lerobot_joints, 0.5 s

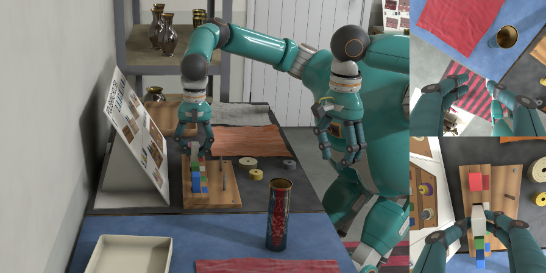R joints 136 51 -99 78 113 -82 -99, 593 -108 92, -1 0 -100, -86 50 1, 14, tips 0 -15 145, 12 16 146, -12 16 146. L joints 152 84 -103 90 -64 99 -55, 518 320 225, 0 0 -100, 0 -100 0, 31, tips 0 25 145, 12 -24 147, -12 -24 147. Torso joints 344. Base. Camera 1267 964 661, -51 -77 -38, -84 55 1
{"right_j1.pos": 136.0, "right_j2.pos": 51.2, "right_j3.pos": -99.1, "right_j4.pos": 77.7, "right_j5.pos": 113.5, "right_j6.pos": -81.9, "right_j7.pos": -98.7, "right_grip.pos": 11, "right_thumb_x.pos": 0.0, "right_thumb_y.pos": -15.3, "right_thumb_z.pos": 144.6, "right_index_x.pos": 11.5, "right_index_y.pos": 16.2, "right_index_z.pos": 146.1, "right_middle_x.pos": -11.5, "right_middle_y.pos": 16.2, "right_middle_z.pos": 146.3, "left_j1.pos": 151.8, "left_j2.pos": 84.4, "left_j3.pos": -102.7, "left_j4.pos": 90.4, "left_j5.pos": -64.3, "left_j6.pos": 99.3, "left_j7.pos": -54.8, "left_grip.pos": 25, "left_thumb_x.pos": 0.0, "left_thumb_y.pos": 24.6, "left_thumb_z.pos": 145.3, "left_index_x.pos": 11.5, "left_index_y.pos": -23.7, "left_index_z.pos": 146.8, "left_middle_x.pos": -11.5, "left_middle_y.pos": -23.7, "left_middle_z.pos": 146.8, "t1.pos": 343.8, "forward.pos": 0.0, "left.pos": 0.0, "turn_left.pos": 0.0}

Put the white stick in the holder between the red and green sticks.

{"right_j1.pos": 133.6, "right_j2.pos": 51.0, "right_j3.pos": -98.9, "right_j4.pos": 77.9, "right_j5.pos": 112.9, "right_j6.pos": -80.4, "right_j7.pos": -98.6, "right_grip.pos": 0, "right_thumb_x.pos": 0.0, "right_thumb_y.pos": 14.4, "right_thumb_z.pos": 127.4, "right_index_x.pos": 11.5, "right_index_y.pos": -8.7, "right_index_z.pos": 134.1, "right_middle_x.pos": -11.5, "right_middle_y.pos": -9.8, "right_middle_z.pos": 134.4, "left_j1.pos": 151.9, "left_j2.pos": 84.4, "left_j3.pos": -102.7, "left_j4.pos": 90.4, "left_j5.pos": -64.3, "left_j6.pos": 99.3, "left_j7.pos": -54.7, "left_grip.pos": 25, "left_thumb_x.pos": 0.0, "left_thumb_y.pos": 25.2, "left_thumb_z.pos": 145.6, "left_index_x.pos": 11.5, "left_index_y.pos": -24.1, "left_index_z.pos": 146.9, "left_middle_x.pos": -11.5, "left_middle_y.pos": -24.1, "left_middle_z.pos": 146.9, "t1.pos": 343.8, "forward.pos": 0.1, "left.pos": 0.1, "turn_left.pos": 0.0}
